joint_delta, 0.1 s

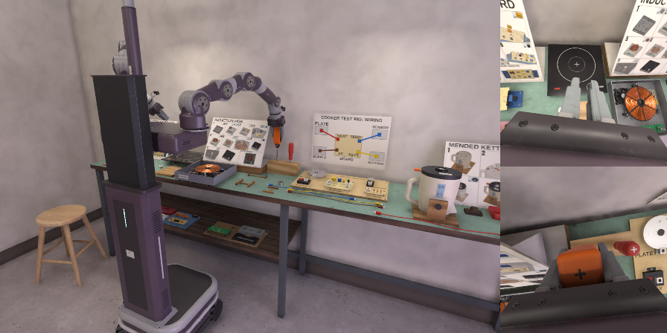R joints 14 73 -8 56 9 38 158, 691 -321 236, 38 1 -93, 3 -100 0, 46. L joints 39 -6 56 99 -87 -33 -133, 450 342 331, 70 -15 -70, -20 -98 1, 16. Torso joints 797. Base. Camera -943 -964 575, 85 43 -29, 45 -89 -1

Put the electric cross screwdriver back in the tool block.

R500502503502502492498490 B500500500
